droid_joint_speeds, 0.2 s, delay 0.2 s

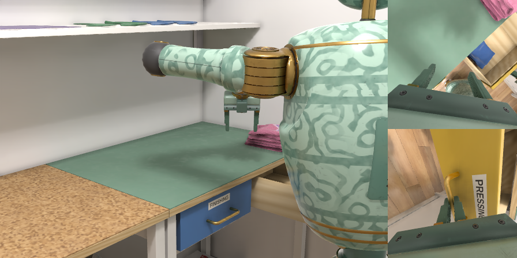R joints -6 11 3 102 63 -65 -125, 424 -214 694, 55 46 -70, 53 45 72, 10. L joints 103 47 -101 118 99 -85 84, 487 174 955, 29 -9 -95, -26 -96 1, 78. Torso joints 304. Base. Camera -926 571 1312, 96 -16 -24, -17 -99 0

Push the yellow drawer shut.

[0.22, -0.09, -0.11, -0.17, -0.16, 0.01, 0.09, 1.00, 0.00, 0.00, 0.00, 0.00, 0.00, 0.00, 0.00, 0.29, 0.000, 0.000, 0.000, 0.00]
